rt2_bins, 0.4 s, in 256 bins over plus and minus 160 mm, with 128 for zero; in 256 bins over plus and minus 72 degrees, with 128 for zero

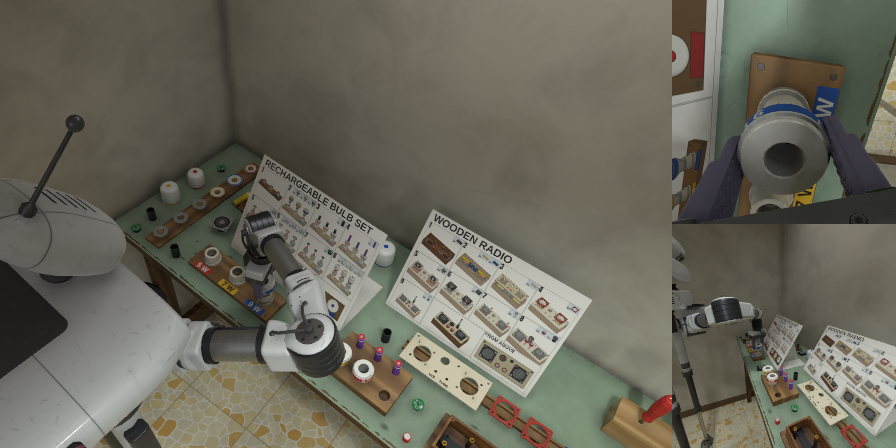R 580 4 82, -1 0 -100, -93 -36 1, 58. Base. Camera 35 -566 1199, 56 37 -74, 62 -78 7

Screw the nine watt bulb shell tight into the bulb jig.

0 128 128 128 128 128 128 91 128 128 128
